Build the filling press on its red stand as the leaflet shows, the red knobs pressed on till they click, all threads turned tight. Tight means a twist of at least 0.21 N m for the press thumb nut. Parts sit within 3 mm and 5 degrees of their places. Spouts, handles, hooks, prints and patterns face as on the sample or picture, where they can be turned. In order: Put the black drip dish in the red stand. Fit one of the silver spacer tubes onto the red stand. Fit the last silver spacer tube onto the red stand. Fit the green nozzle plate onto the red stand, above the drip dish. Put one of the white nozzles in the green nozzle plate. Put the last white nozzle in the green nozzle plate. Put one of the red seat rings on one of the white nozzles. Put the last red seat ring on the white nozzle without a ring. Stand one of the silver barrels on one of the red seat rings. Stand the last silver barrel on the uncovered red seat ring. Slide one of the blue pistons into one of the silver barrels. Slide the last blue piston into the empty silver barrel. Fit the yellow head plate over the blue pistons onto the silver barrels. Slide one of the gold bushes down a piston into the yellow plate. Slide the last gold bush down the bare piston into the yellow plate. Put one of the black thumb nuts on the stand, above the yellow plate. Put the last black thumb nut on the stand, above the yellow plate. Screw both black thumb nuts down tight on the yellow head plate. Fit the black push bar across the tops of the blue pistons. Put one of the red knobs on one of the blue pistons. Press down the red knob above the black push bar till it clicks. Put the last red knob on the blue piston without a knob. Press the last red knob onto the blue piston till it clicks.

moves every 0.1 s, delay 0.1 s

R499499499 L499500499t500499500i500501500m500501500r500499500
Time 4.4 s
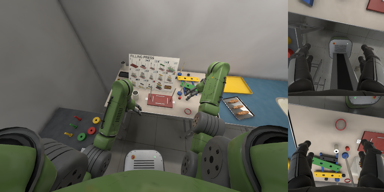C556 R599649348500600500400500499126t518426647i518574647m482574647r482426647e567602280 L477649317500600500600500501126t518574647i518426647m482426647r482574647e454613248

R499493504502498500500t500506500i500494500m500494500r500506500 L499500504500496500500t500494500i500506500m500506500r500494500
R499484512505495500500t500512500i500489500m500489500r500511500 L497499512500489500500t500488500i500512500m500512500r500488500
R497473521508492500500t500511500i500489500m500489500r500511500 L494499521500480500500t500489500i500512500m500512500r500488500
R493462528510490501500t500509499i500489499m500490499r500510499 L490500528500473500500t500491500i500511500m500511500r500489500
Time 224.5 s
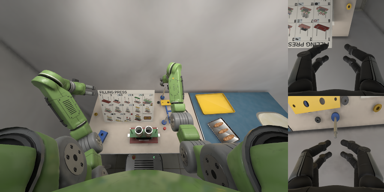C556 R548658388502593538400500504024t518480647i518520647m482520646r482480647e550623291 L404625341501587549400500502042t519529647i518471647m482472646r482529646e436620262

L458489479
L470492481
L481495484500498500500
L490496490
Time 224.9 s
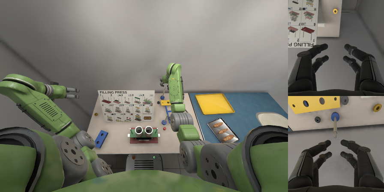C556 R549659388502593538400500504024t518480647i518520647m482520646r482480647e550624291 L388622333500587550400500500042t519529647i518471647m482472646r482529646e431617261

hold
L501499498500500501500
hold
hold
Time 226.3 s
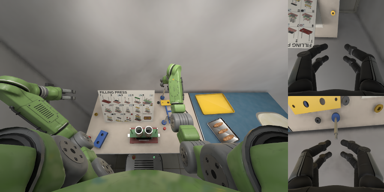C556 R549664388502593538400500504024t518480647i518520647m482520646r482480647e550625289 L386621331499587550400500499042t519529647i518471647m482472646r482529646e431617261

R500533498500501500500
R501529498
R501522498500500500500
R501512498
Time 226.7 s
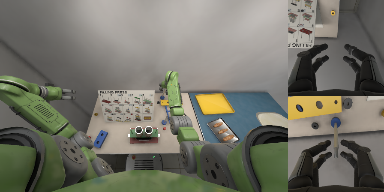C556 R549676387502593537400500505024t518480647i518520647m482520646r482480647e550629287 L386621331499587550400500499042t519529647i518471647m482472646r482529646e431617261

R500503499 L501499498
hold
hold
Rt500504500i500497500m500498500r500503500
Rt500506500i500495500m500495500r500505500
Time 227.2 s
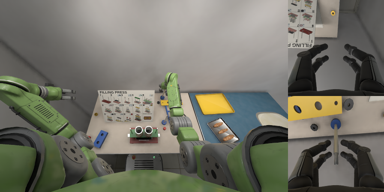C556 R549677387502593537400500505024t518480647i518520647m482520646r482480647e550629287 L386621331499587550400500499042t519529647i518471647m482472646r482529646e431617261

Rt500506500i500495500r500505500
Rt500506500i500495500m500495500r500505500
Rt500506500i500495500m500495500r500505500
Rt500506500i500495500m500495500r500505500
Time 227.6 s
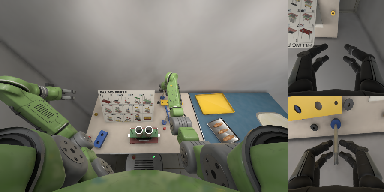C556 R549677387502593537400500505011t518487647i518515647m482515647r482486647e550629287 L386621331499587550400500499042t519529647i518471647m482472646r482529646e431617261

Rt500501499i500499500m500495500r500505500
Rm500495500r500505500
Rm500495500r500505500
Rm500495500r500505500
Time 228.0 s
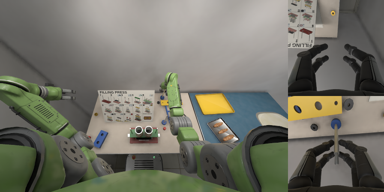C556 R549677387502593537400500505010t518488647i518514647m482509647r482491647e550629287 L386621331499587550400500499042t519529647i518471647m482472646r482529646e431617261

Rt500503499i500495498m500497499r500503499
Rt500508497i500488495m500491495r500509495
Rt500512495i500482492m500485492r500515491
Rt500513494i500481492m500484491r500517491
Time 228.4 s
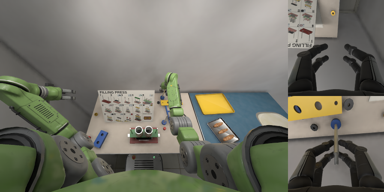C556 R549677387502593537400500505007t518489646i518513647m482506646r482494646e550629287 L386621331499587550400500499042t519529647i518471647m482472646r482529646e431617261

Rt500513494i500481492
hold
hold
R501486498500498500500
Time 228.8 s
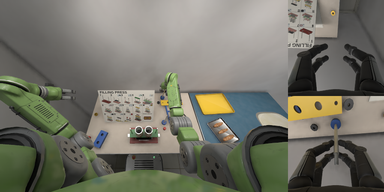C556 R549677387502593537400500505006t518490646i518512646m482506645r482495646e550629287 L386621331499587550400500499042t519529647i518471647m482472646r482529646e431617261

R502472494500496500500
R501462480500491500500
R499459465500486500500
R493460454500484500500
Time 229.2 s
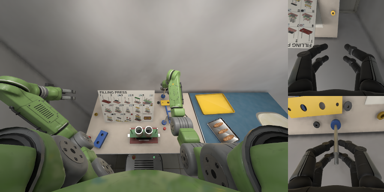C556 R549665381498593538400500495006t518490646i518512646m482506645r482495646e551629282 L386621331499587550400500499042t519529647i518471647m482472646r482529646e431617260

R487464449499484500500
R481469448499485500500
R477472449499486500500
R474474449499487500500
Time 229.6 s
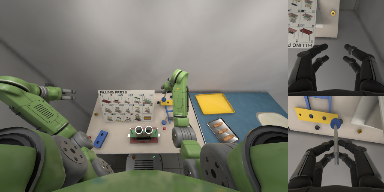C556 R542650361490592537404501473006t518490646i518512646m482506645r482495646e550629268 L386621331499587550400500499042t519529647i518471647m482472646r482529646e431617261

R471475449499487500500
R469477449499487500500
R468478449499487501500
R466480449499487501500
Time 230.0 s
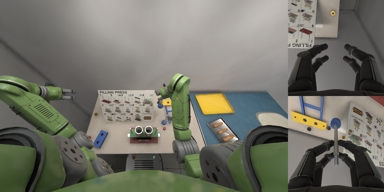C556 R529640339484592535411501455006t518490646i518512646m482506645r482495646e549627254 L386621331499587550400500499042t519529647i518471647m482472646r482529646e431617261

R464482450499487500500
R463484451499486500500
R461486452499486500500
R460489453499486500500
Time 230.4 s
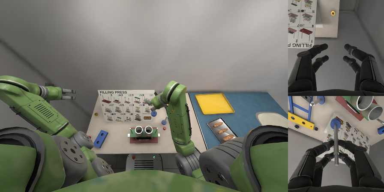C556 R513632318477592531421501439006t518490646i518512646m482506645r482495646e551623244 L386621332499587550400500499042t519529647i518471647m482472646r482529646e431617262

R459491455499485501500e510487487 Le500501500
R462496460498486501500e508492494
R467501467499487501500e503500501
R476506477499490501500e501505502
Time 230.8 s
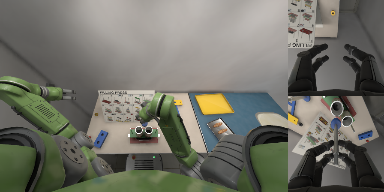C556 R496630300472593525435501424006t518490646i518512646m482506645r482495646e554621241 L386622332499587550400500499042t519529647i518471647m482472646r482529646e431618262

R484508486499492501500
R492506493
R498502497500498500500
hold
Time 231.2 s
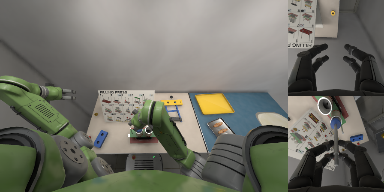C556 R490632295469593522442500418006t518490646i518512646m482506645r482495646e554622241 L386622331499587550400500499042t519529647i518471647m482472646r482529646e431617262

hold
hold
R502502498499500501500
R502505498
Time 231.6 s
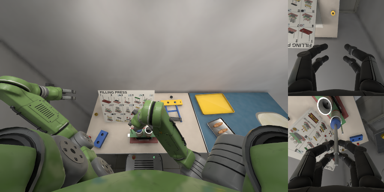C556 R490632295469593521443500418006t518490646i518512646m482506645r482495646e554623241 L386622332499587550400500499042t519529647i518471647m482472646r482529646e431617262

hold
R501501499
hold
hold
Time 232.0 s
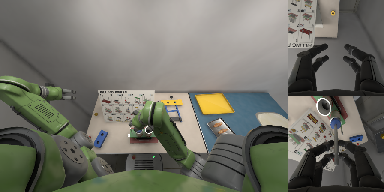C556 R490634295469593521443499418006t518490646i518512646m482506645r482495646e554623241 L386622331499587550400500499042t519529647i518471647m482472646r482529646e431617262

hold
R501501498
R501502498
R501503499
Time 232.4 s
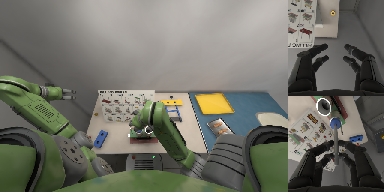C556 R490634295469593521443499418006t518490646i518512646m482506645r482495646e555624240 L386622331499587550400500499042t519529647i518471647m482472646r482529646e431617262

R501504499
R501505499
R500505499
hold
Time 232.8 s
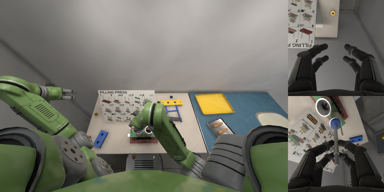C556 R490636295469593521443499418006t518490646i518512646m482506645r482495646e555625240 L386622331499587550400500499042t519529647i518471647m482472646r482529646e431617262

R501501499
hold
hold
R501513499500500501500
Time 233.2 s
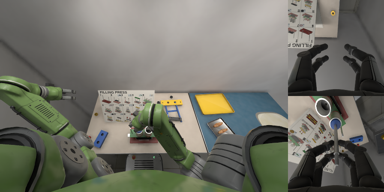C556 R490637295469593521443499418006t518490646i518512646m482506645r482495646e555625240 L386622332499587550400500499042t519529647i518471647m482472646r482529646e431617262

R501526499
R501532499
R501533499
R501528499
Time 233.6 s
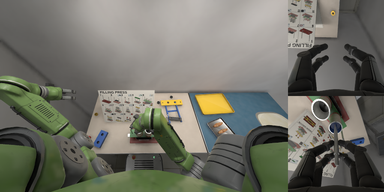C556 R490649295468592521443498418006t518490646i518512646m482506645r482495646e558632237 L386622332499587550400500499042t519529647i518471647m482472646r482529646e431617262

R501520499
R501510499
R501503499
hold
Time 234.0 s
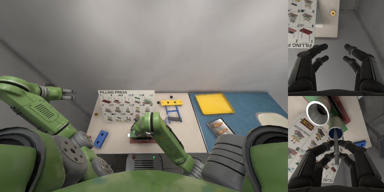C556 R490654295468592521443498418007t518490646i518513647m482506646r482495646e559634236 L386622332499587550400500499042t519529647i518471647m482472646r482529646e431617262

hold
Rt500507497i500491496m500492496r500508496
Rt500501500i500499500m500499500r500501500
Rt500499500i500501500m500501500r500499500
Rt500498500i500501500m500501500r500498500
Rt500498500i500502500m500502500
Rt500497500i500502500m500502500r500498500
Rt500494500i500506500m500509500r500491500
Rt500496500i500504500
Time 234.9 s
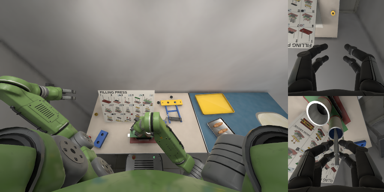C556 R490654295468592521443498418015t518485647i518516647m482510646r482490646e559634236 L386622331499587550400500499042t519529647i518471647m482472646r482529646e431617262

Rt500497500i500502500m500508501r500492501
hold
R501500499
Rm500501500
Rr500499500
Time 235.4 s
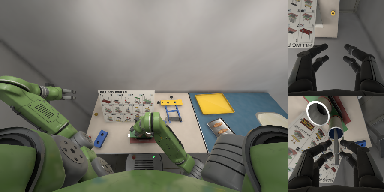C556 R490654295468592521443498418020t518482647i518519647m482518647r482482647e559634236 L386622331499587550400500499042t519529647i518471647m482472646r482529646e431617262

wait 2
R505487496
R509474493
R512467491
R515466492500502500500t500498500i500502500m500502500r500498500
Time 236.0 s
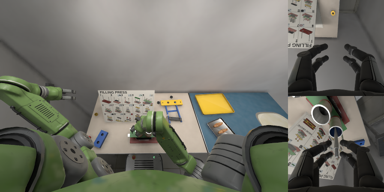C556 R493645292468592521443498418020t518482647i518518647m482518647r482482647e560631235 L386622331499587550400500499042t519529647i518471647m482472646r482529646e431617262

R524470498499512500500
R535479507499522499500
R545494520499527499500
R551507530499529499500
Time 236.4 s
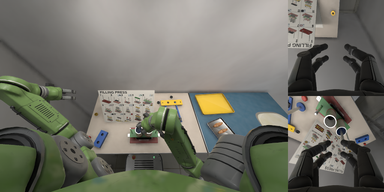C556 R507637296474593527423498436024t518480647i518520647m482520647r482480647e561626231 L386622332499587550400500499042t519529647i518471647m482472646r482529646e431617262

R552517536499528499500e489506491
R550523538500526499500
R549526537501525498500
R547528535501525498500
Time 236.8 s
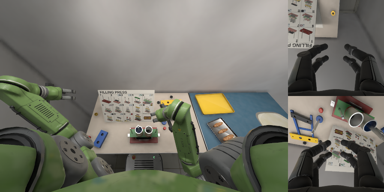C556 R529645312487593534404498471024t518480647i518520647m482520647r482480647e555630230 L386621332499587550400500499042t519529647i518471647m482472646r482529646e431617262

R542529529501523499500
R535528523501521499500
R524524514501516499500
R514520507501510499500
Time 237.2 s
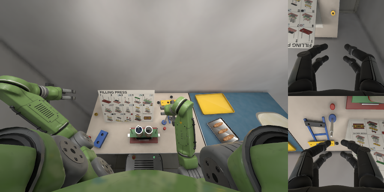C556 R544657322498593536400498500024t518480647i518520647m482520647r482480647e552636232 L386621331499587550400500499042t519529647i518471647m482472646r482529646e430617262

R507512502501505499500
hold
hold
hold
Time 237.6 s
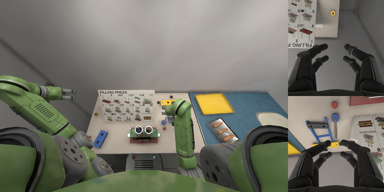C556 R546660323501593537400499505024t518480647i518520647m482520647r482480647e552637232 L386621332499587550400500499042t519529647i518471647m482472646r482529646e430617262

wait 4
R501500499
hold
hold
R500510499
R500522499
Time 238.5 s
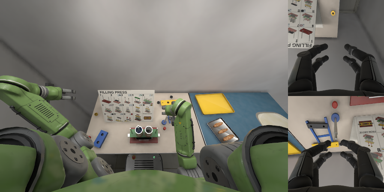C556 R546661323501593537400499505024t518480647i518520647m482520647r482480647e552637231 L386621331499587550400500499042t519529647i518471647m482472646r482529646e430617262

R500530498
R501532498
R501527498501500499500
R501521498
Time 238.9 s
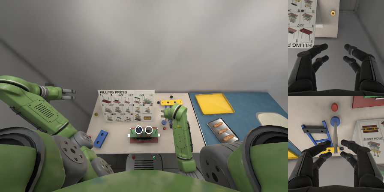C556 R545674323502593537400500505024t518480647i518520647m482520647r482480647e553640227 L386621331499587550400500499042t519529647i518471647m482472646r482529646e430617262

R500511498
hold
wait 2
Rt500505500i500494500m500495500r500506500
hold
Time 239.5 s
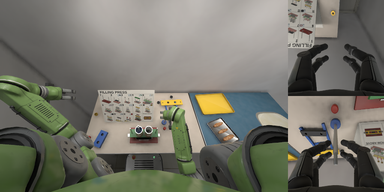C556 R545677323502593538400500505024t518480647i518520647m482520647r482480647e553640226 L386621331499587550400500499042t519529647i518471647m482472646r482529646e430617262

R501500499t500505500i500494500m500495500r500506500
Rt500505500i500494500m500495500r500506500
Rt500505500i500494500m500495500r500506500
Rt500505500i500494500m500495500r500506500
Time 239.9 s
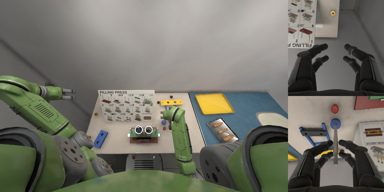C556 R545677323502593538400500505010t518487647i518513647m482514647r482488647e553640226 L386621331499587550400500499042t519529647i518471647m482472646r482529646e430617262

Rt501500500i500499499m500495500r500506500
Rm500495500r500506500
Rm500495500
Rt500504498i500494498m500497498r500504498
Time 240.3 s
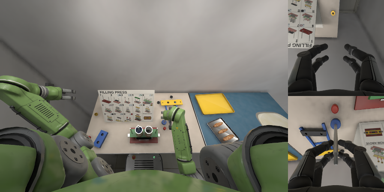C556 R545677323502593538400500505010t519487647i518513647m482508647r482494647e553640226 L386621331499587550400500499042t519529647i518471647m482472646r482529646e430617262

Rt499509496i500487495m500491495r500510494
Rt499514495i500481492m500485492r500516491
Rt500514494i500480491m500483491r500517490
hold
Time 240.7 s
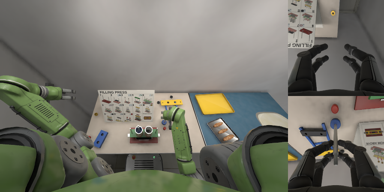C556 R545677323502593538400500505006t518489647i518511647m482507646r482496646e553640225 L386621331499587550400500499042t519529647i518471647m482472646r482529646e430617262

Rr500516491
hold
hold
R499486499500498500500
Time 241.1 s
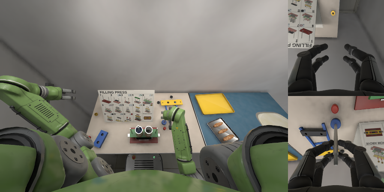C556 R545677323502593538400500505006t519489647i518511647m482507646r482496646e553640226 L386621331499587550400500499042t519529647i518471647m482472646r482529646e430617262

R497472498500495500500
R488459496500488500500
R479451494500480500500
R474446492500475500500
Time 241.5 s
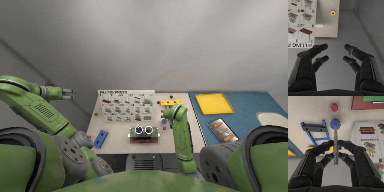C556 R541664322497592538400500491006t519489647i518511647m482507646r482496646e553637230 L386621331499587550400500499042t519529647i518471647m482472646r482529646e430617262

R472445489500473500500
R469448483499471500500
R467454477499471500500
R464462470499472501500
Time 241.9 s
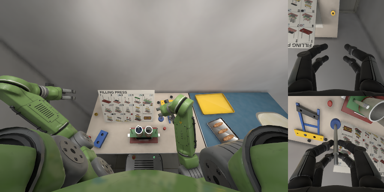C556 R528641316483593533412501453006t519489647i518511647m482507646r482496646e553628235 L386621331499587550400500499042t519529647i518471647m482472646r482529646e430617262

R462471464500474501500e508475491 Le500501500
R465482464500478501500
R470492467499482501500
R478500474499487501500
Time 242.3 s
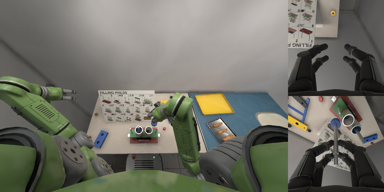C556 R513632302472593526434501425006t519489647i518511647m482507646r482496646e557622232 L386622332499587550400500499042t519529647i518471647m482472646r482529646e430619262

R485503482500491501500
R493503490500495500500
R498501496
hold
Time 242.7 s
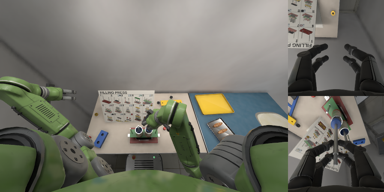C556 R507633295470593522442501418006t519489647i518511647m482507646r482496646e559623231 L386622331499587550400500499042t519529647i518471647m482472646r482529646e430618262

hold
R501503498499500501500
R501506497499500502500
R501505497
